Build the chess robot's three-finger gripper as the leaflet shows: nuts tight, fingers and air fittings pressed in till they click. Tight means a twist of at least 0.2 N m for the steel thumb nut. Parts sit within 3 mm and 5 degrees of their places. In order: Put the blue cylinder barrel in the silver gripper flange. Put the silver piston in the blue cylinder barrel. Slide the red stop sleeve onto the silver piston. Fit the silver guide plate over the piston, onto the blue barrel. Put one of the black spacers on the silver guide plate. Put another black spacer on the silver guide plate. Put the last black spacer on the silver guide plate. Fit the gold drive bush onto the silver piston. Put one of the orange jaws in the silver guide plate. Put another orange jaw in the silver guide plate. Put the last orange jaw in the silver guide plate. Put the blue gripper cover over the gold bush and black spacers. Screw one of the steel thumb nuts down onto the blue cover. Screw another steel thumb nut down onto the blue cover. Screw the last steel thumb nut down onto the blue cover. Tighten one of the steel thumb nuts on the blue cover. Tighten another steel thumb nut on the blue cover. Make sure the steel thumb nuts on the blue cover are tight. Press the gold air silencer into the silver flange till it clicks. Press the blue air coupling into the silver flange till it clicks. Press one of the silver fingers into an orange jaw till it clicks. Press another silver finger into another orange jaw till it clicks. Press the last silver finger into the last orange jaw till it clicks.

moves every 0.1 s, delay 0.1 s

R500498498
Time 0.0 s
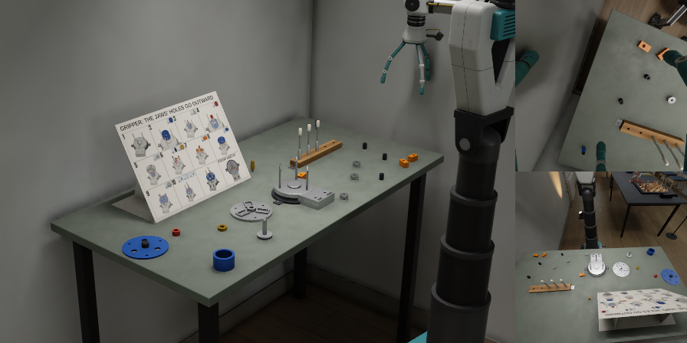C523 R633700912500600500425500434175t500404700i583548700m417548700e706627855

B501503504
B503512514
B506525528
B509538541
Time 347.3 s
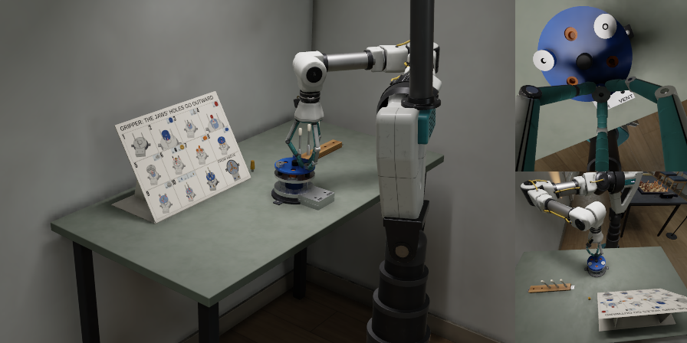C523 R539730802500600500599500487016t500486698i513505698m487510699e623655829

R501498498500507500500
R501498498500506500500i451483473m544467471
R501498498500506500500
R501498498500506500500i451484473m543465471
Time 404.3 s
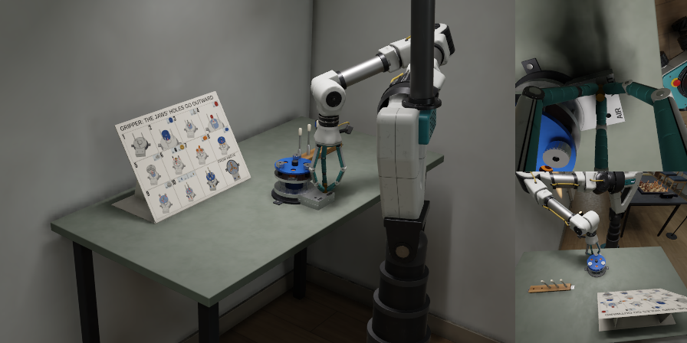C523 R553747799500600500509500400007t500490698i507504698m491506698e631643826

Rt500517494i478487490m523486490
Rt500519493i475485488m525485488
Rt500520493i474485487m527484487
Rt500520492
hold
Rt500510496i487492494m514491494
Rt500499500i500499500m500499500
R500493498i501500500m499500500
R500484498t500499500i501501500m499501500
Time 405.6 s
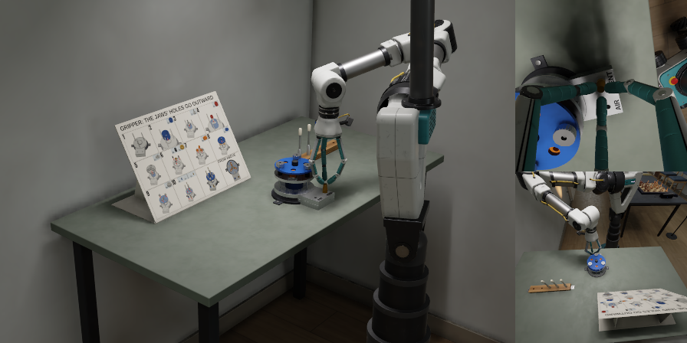C523 R553739799500600500509500400013t500486699i510506699m489507699e633639825

R500436498t500495501m495502500
R500436498
R500443498i501501500m499500500e509493494
R501453498e506497496
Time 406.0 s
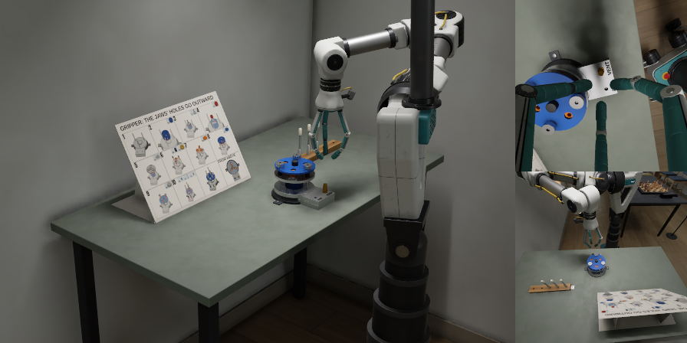C523 R553718799499600500509500400029t500479699i518510699m482510699e638631821

R500467498e504498498
R500482498
hold
hold
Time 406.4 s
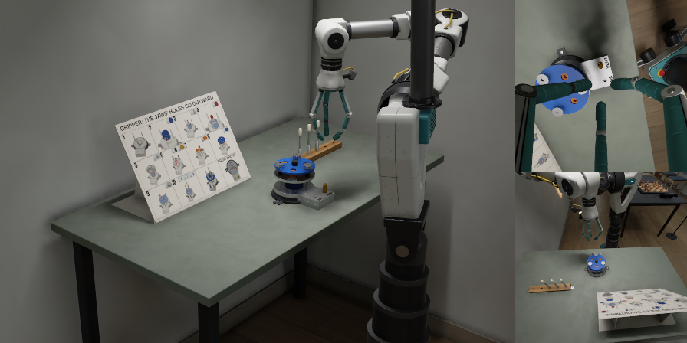C523 R553705798499600500509500400030t500479699i519511699m482511699e639631820

hold
hold
B499495502
R500498499 B496485506
B492473511
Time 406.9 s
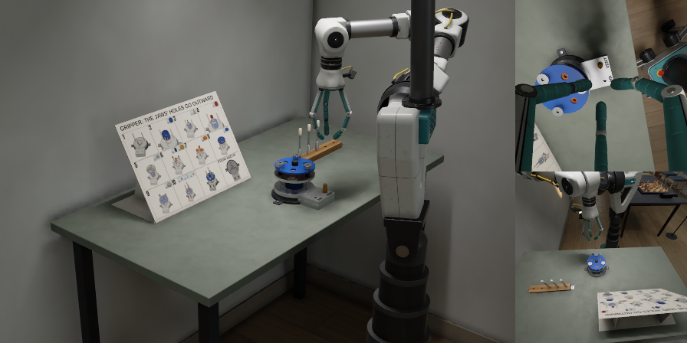C523 R553704798500600500509500400030t500479699i519511699m482511699e639631821

R502500504500500500500 B490463516
R503501504 B488454520
B486447523
B484442525
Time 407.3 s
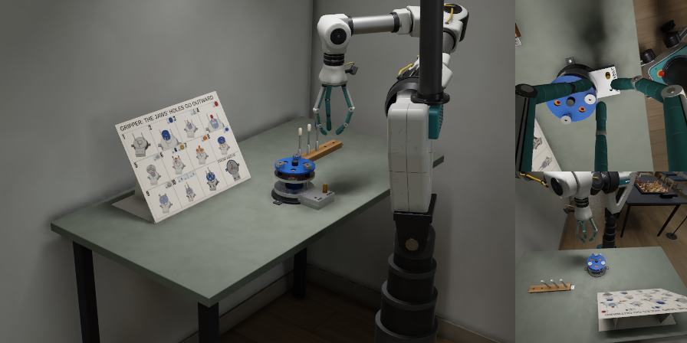C523 R556704809500600501513501401030t500479699i519511699m482511699e642630835

B484440526
B484439526
B484439526
B484441526
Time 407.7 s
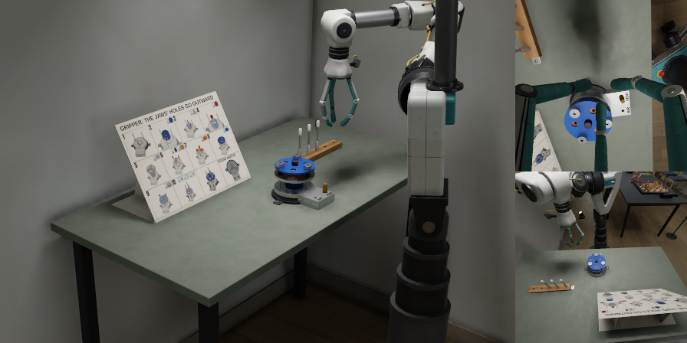C523 R561705829500600500521500402030t500479699i519511699m482511699e644630860

B485446524
B487452521
B489460517
B492470513
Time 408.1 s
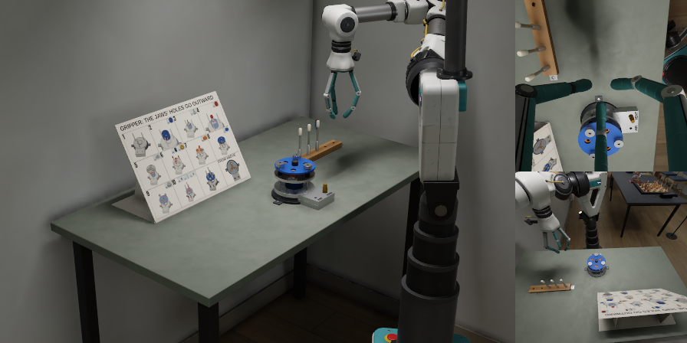C523 R565705847500600500528500404030t500479699i519511699m482511699e644631884

B495481508
B498492503
hold
hold
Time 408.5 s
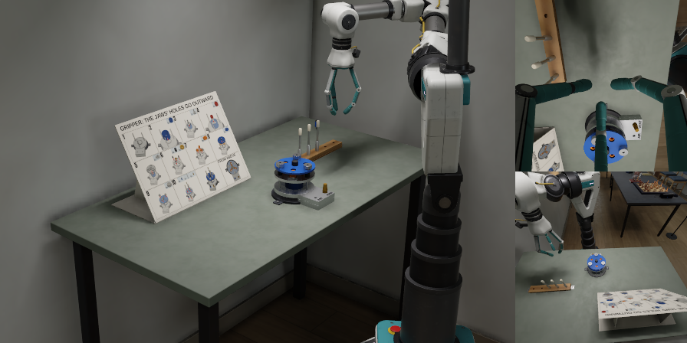C523 R566705854500600500530500405030t500479699i519511699m482511699e643631893

hold
R500499500
hold
hold
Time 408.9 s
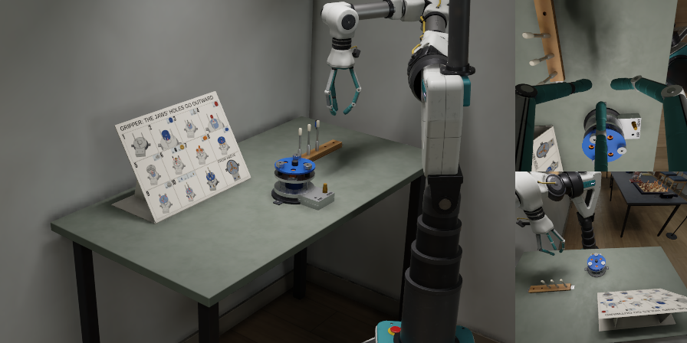C523 R565704852500600501530500405030t500479699i519511699m482511699e644631893

hold
hold
hold
R500497509500499500500t500501500i499499500m501499500e509498495
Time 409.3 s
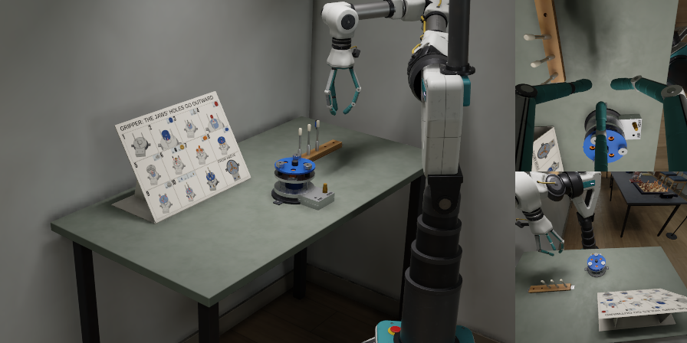C523 R565704853500600500530500405030t500479699i519511699m482511699e644631893

R498497521500498500500t500507498i492495497m508495497
R497502536500496500500t500501500i498499500m501499500
R495509547500495500500t500505498i494497498m506497498
R496517555500494500500t500497501i503502502m497502502
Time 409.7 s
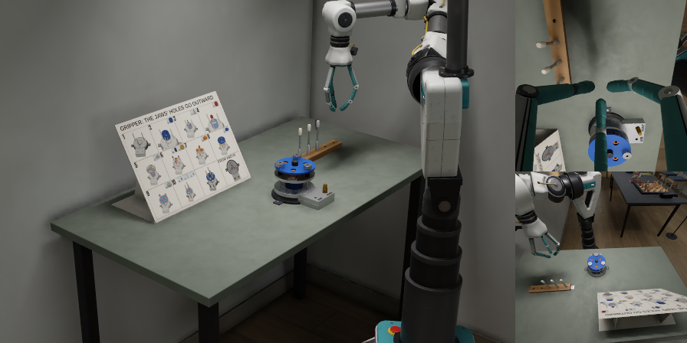C523 R564705861500600500533500406021t500482699i514508698m485508698e647630891

R495521559501493500500
R495522560501492501500
R495523559501492501500
R495523559501492501500
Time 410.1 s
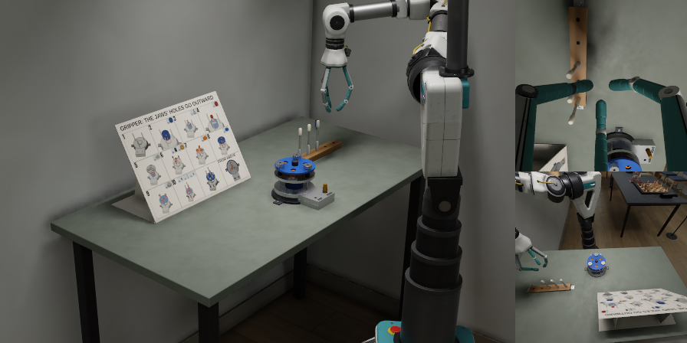C523 R563712881500600499541499409025t500481699i516510700m484509700e651629890

R495523559501492500500
R495523560501492500500
R494523559501492500500
R494523559501492501500e486522509
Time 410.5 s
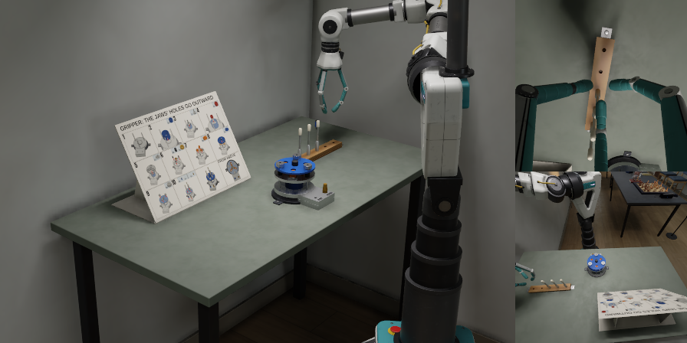C523 R561721902500600499549499413025t500481699i516510700m484509700e649631891

R495523559501491501500
R495523559501491501500
R495523559502492500500
R495523559502493500500
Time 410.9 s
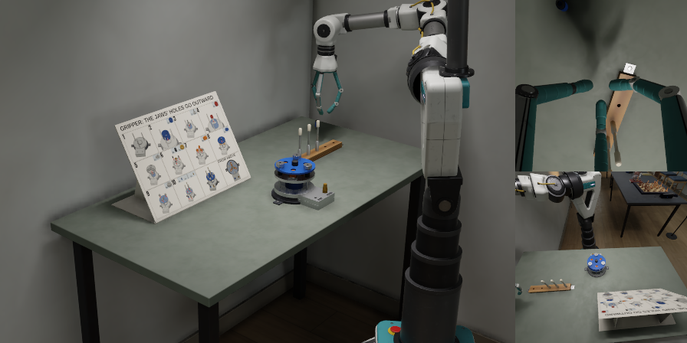C523 R559729923500600499558499419025t500481699i516510700m484509700e644639894

R495523558502493500500
R495523557501493500500
R495523553501494500500
R496522543501495500500
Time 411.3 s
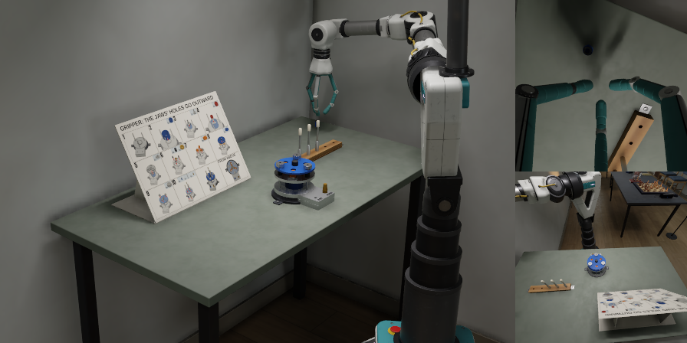C523 R558737944500600499565499424025t500481699i516510700m484509700e635649897

R498519531
R500512517
hold
hold
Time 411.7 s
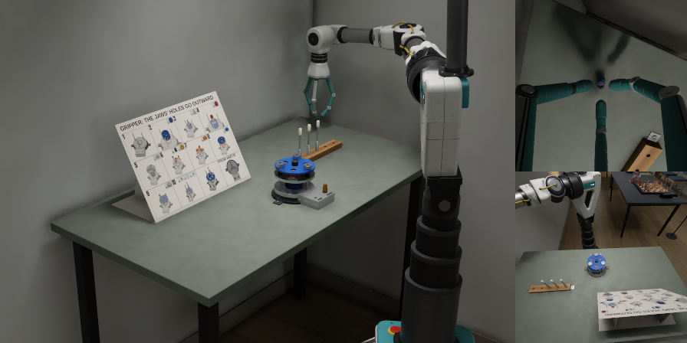C523 R557744955501600499567499426025t500481699i516510700m484509700e627659898

hold
hold
hold
R501507498
R501515498
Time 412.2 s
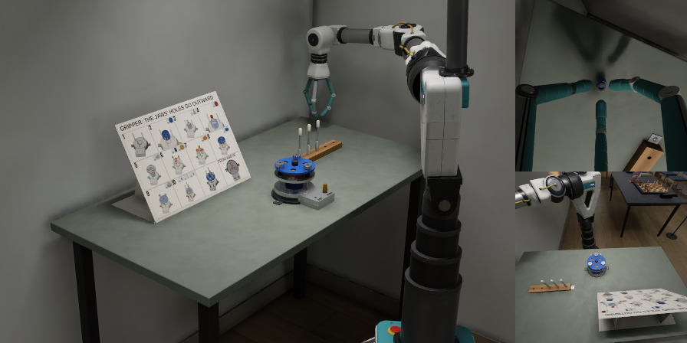C523 R557744955500600500568500426025t500481699i516510700m484509700e627659898

R500520498
R500518499
R501511499
hold
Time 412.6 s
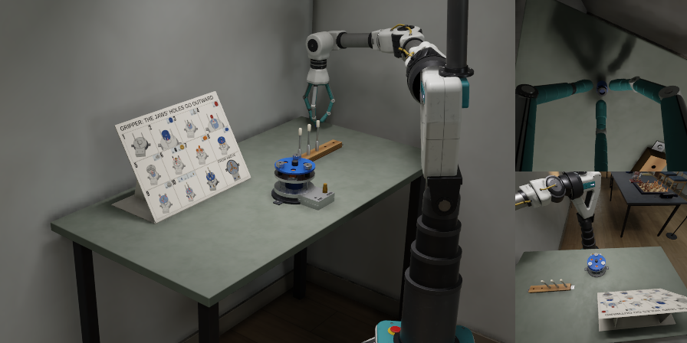C523 R557750955501600500568499426025t500481699i516510700m484509700e625661898

hold
hold
Rt500502500i497498500m503498500
Rt500504500i495497500m505497500
Rt500505500
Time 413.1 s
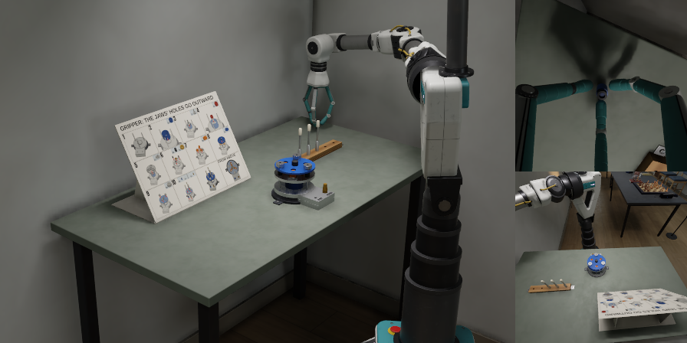C523 R557752955500600500567500426024t500481699i516509700m484509700e625661898

Rt500504500i495497500m505497500
Rt500504500i495497500m505497500
Rt500505500i499500499m501500499
Rt500502499i496498498m504498498
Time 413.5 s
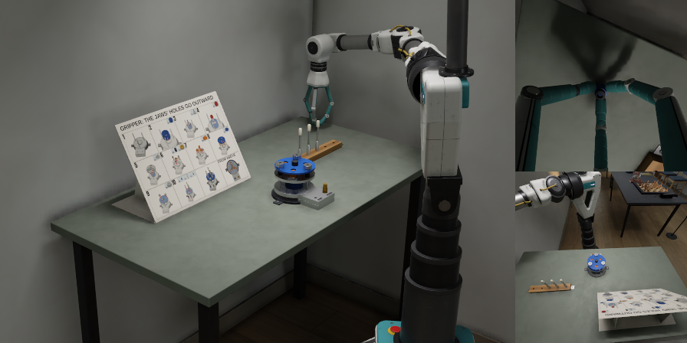C523 R557752955500600500567500426013t500486700i511506700m489506700e625661898

Rt500505498i490494496m510494496
Rt500509496i485490494m515491494
Rt500510496i485491494m515492494
R501497498i485492494
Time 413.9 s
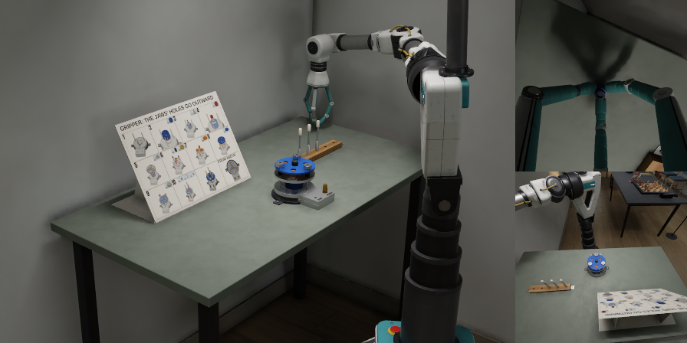C523 R557752955500600500567500426011t500487699i511506699m490505699e625661898

R501488498
R501476498
R501459499
R502446497500499501500
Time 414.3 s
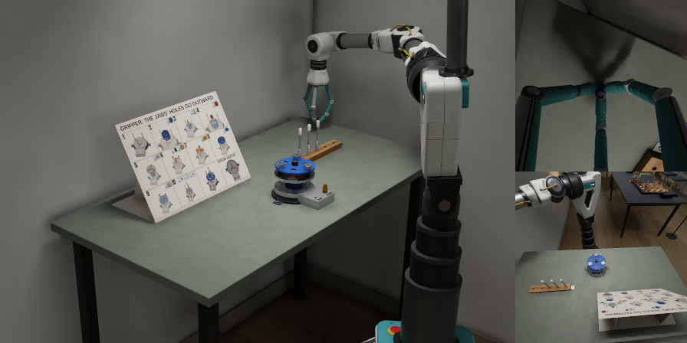C523 R556749955500600500567500426011t500488698i510506699m490505699e626660898

R501437492500497501500
R501436484500494500500
R500441470500489500500
R499451457500483500500
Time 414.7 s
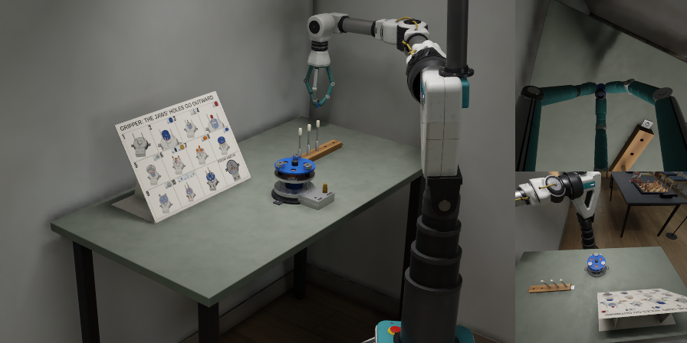C523 R556730953500600500570500428011t500488698i510506699m490505699e629655898

R499465445500476500500e522483497
R498478436500471500500e519484497
R497490432499467499500
R497497430499465499500
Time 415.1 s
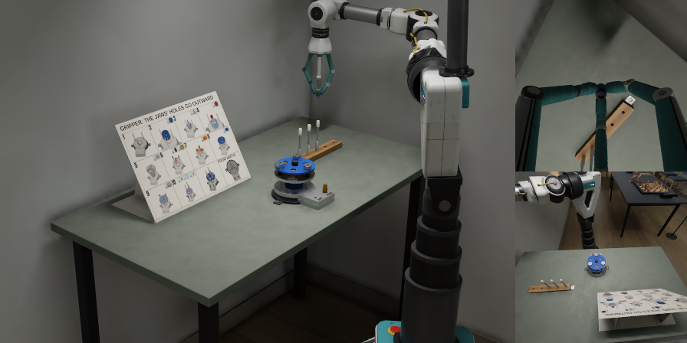C523 R555716936499600501585501448011t500488698i510506699m490505699e637647897

R498499429499463500500
R498500430499462500500
R498500430499461500500
R497500430499460500500
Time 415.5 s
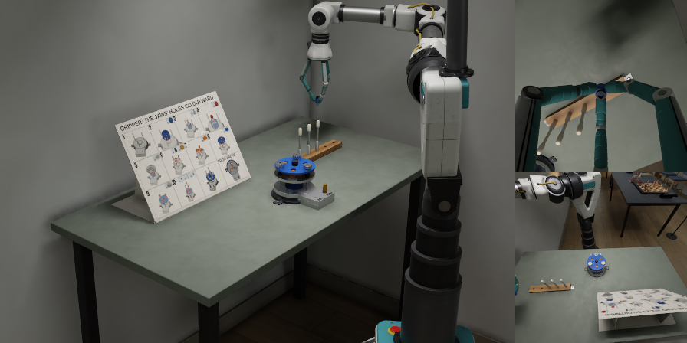C523 R554716913500600501599500488011t500488698i510506699m490505699e642642895

R497500430499459500500
R497499430499458500500
R497499430499457499500
R497500430499457499500
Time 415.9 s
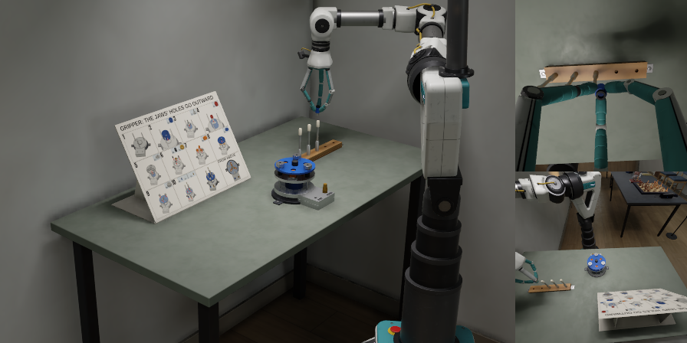C523 R552716889499600501593500536011t500488698i510506699m490506699e641643896

R497500430499457499500
R497500430499457500500
R497499430499457500500
R497499430499458500500
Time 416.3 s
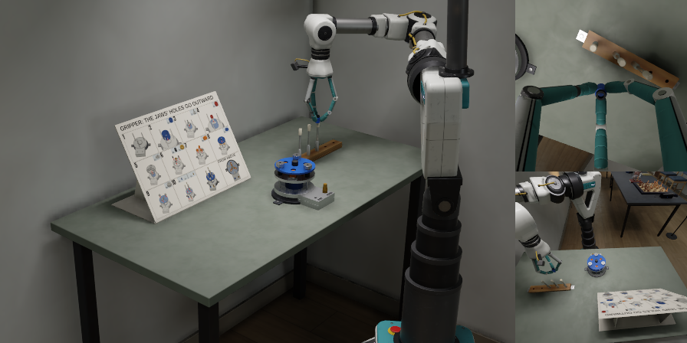C523 R550717866500600501563499577011t500488698i510506699m490506699e633651898

R497499430500458500500e448539498
R497500430500459499500
R497499430500460499500
R497499430500461499500e434527483
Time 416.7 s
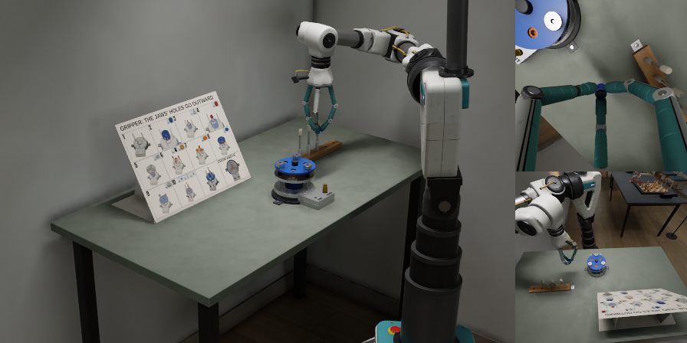C523 R549717842499600501518500598011t500488698i510506699m490506699e614665897

R497500430499462500500e435513478
R497500430499463500500e437498477
R498503430499465500500e438491474
R498508432500468500500e440487471
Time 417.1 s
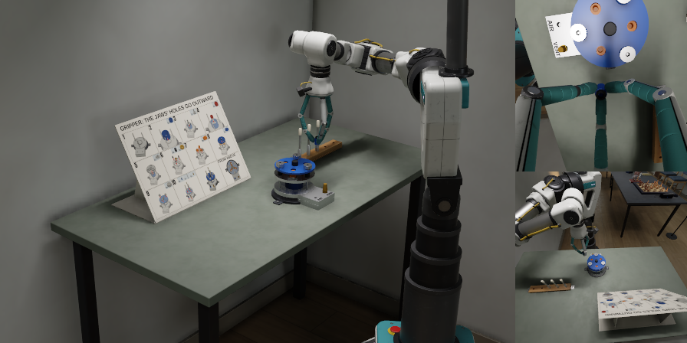C523 R547717818500600500472500596011t500488698i510506699m490506699e589672890

R498520437500472500500e448497469
R499532445499476500500e459510468
R499545459499482500500e476523477
R500551473499489500500e491527487
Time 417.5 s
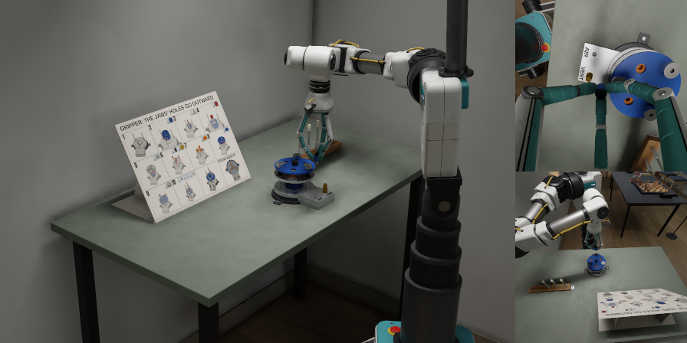C523 R545723797500600501440499580011t500488698i510506699m490506699e568671879

R500548485499494500500
R501538493
R501523498
hold
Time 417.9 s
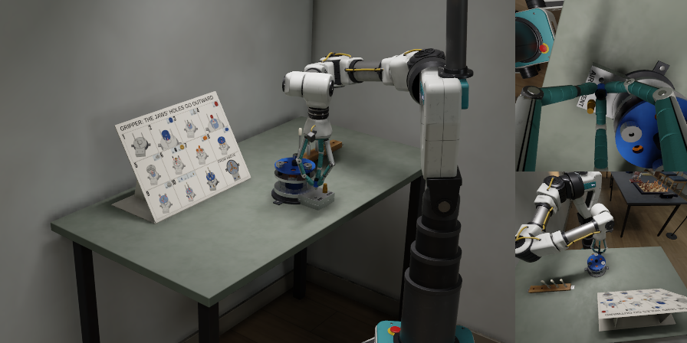C523 R545740790501600500432500574011t500488698i510506699m490506699e564679874

hold
hold
R501499498500500501500
hold
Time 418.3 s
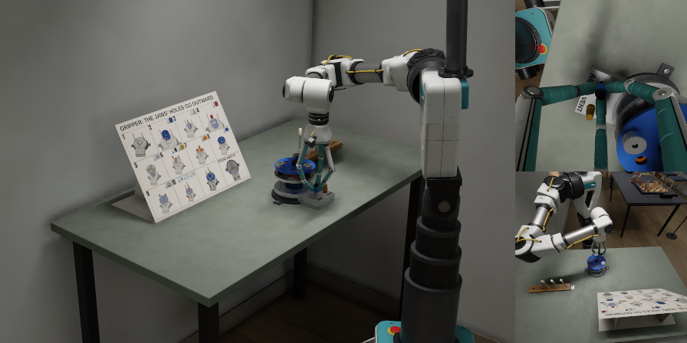C523 R545743790500600500432500573011t500488698i510506699m490506699e565680875

hold
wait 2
R500500500
R500501500
R500503500
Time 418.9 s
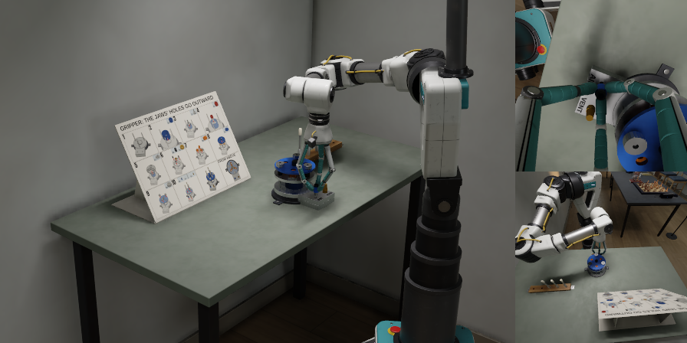C523 R545743789500600500432500573011t500488698i510506699m490506699e565681875

R500504499
R501504499
R501504499
R501504499
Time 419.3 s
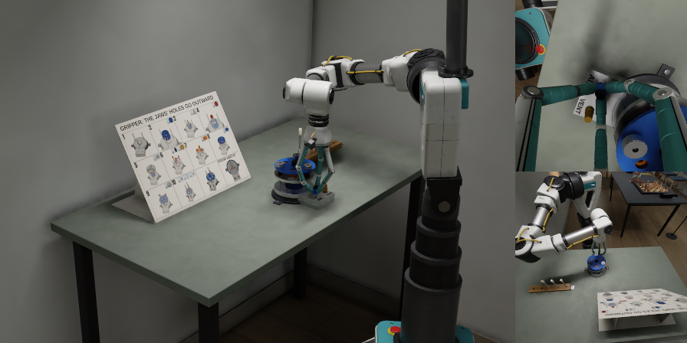C523 R545744790500600500432500573011t500488698i510506699m490506699e566681875

R501505499
R501505499
R501505499
R501499499
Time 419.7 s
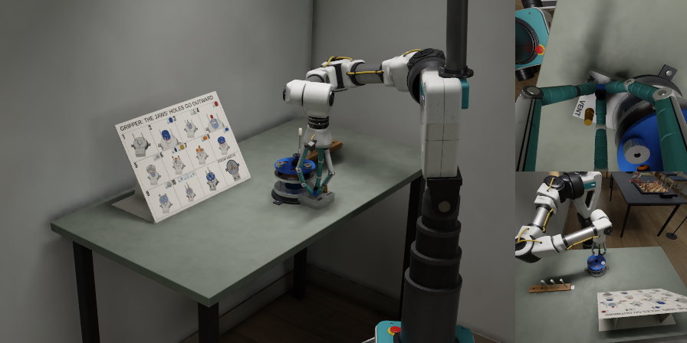C523 R545746790500600500432500573011t500488698i510506699m490505699e566682875

hold
hold
hold
hold
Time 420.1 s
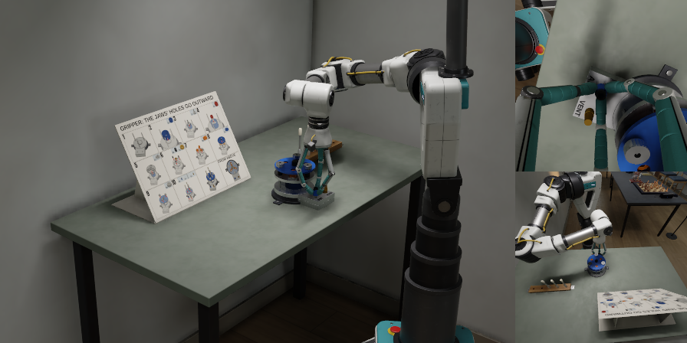C523 R545746790500600500432500573011t500488698i510506699m490505699e566682875

Rt500508498i484492494
Rt500511497i481490492m518491493
Rt500519493i471484486m528485487
R500501499t500523490i467482482m532483483
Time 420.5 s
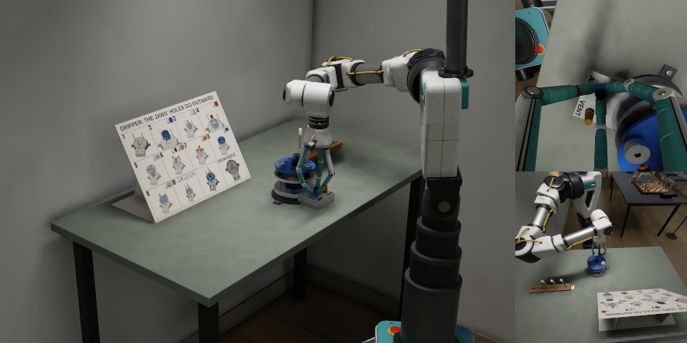C523 R545745790500600500432500573011t500488699i510506699m490505699e566682875

R500503499
R500504499i467481482m532483483
R500506499t500522492m532482483
R500507499
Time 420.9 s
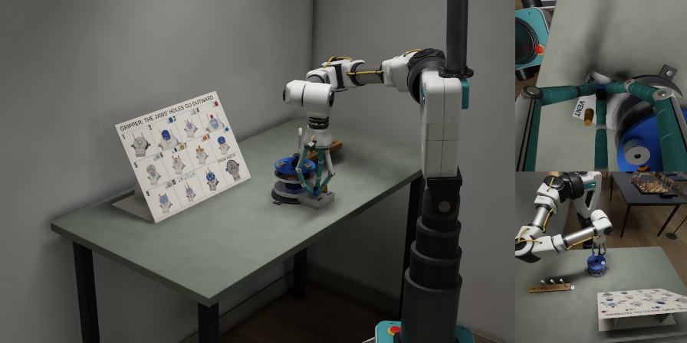C523 R545746790500600500432500573009t500489697i510506699m491506699e566682875

R500508499
R500508499
R500510499
R500511499
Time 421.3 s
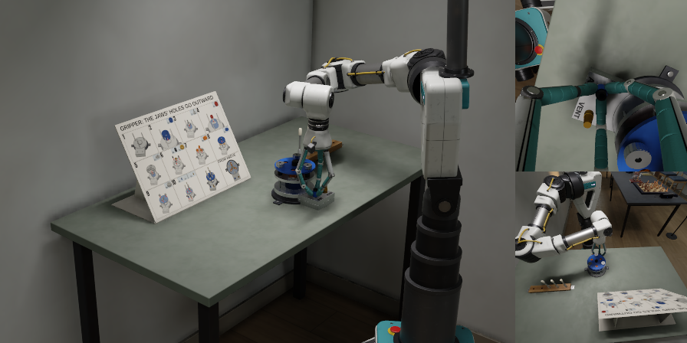C523 R545747790500600500432500573009t500489698i510506699m491505699e566682875

R500512499t500523491i468481484
R500510499
R500512499
R500514499
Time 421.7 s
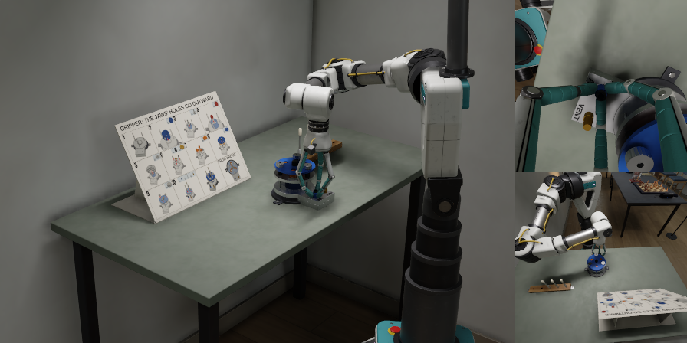C523 R545748790500600500432500573009t500489698i509506699m491505698e567683875

R500499499
hold
hold
R500501499
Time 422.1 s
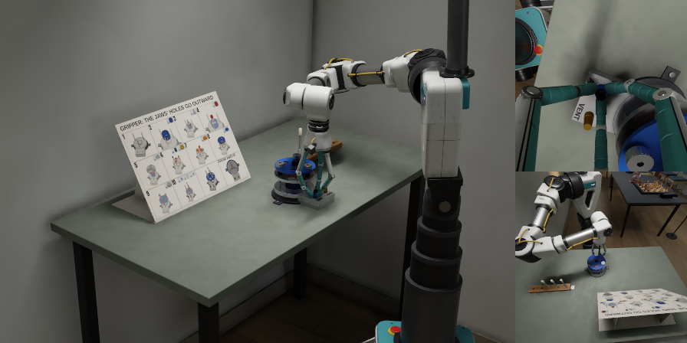C523 R545748790500600500432500573009t500489698i509506699m491505698e567683875

hold
hold
R500499499
R500498499
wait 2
Rt500518493i475486488m524486489
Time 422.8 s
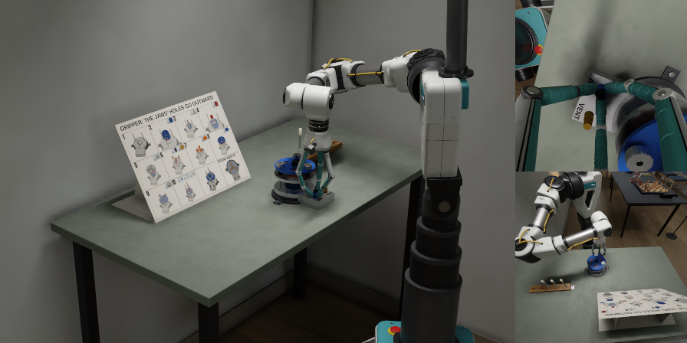C523 R545748790500600500432500573009t500489698i509506699m491505698e567683875

R500497499501500500500t500506498i491495497m508495497
R500488499t500499500i501500500m499500500
R500477499t500499500i501501500m499501500
R500460499t500499500i501501500m499501500
R501450501500501500500t500498500i503502500m497502500
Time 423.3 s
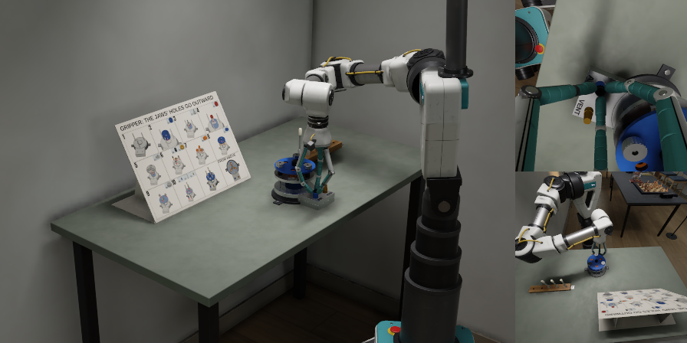C523 R544743790500600500432500573012t500487698i511507699m489506699e565682874

R499446512500505500500t500496501i505503500m495503500
R498450526500510500500i505502500e518466521
R496463543500518500500t500497501e538465534
R495477555500524499500e553471540
